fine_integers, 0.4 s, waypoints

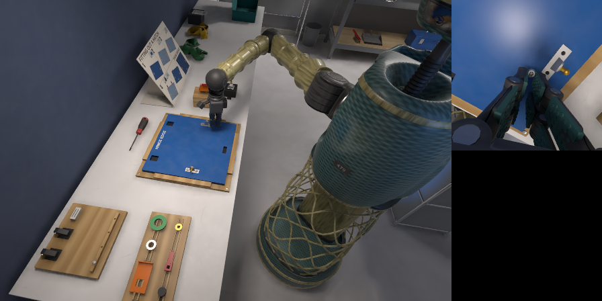R 340 -545 74, 1 1 -100, -46 -89 -1, 10. Base. Camera 828 136 873, -41 -49 -77, -81 59 5
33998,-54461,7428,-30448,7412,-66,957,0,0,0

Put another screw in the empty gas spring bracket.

32605,-56760,5778,-30486,7422,-71,0,9,0,3
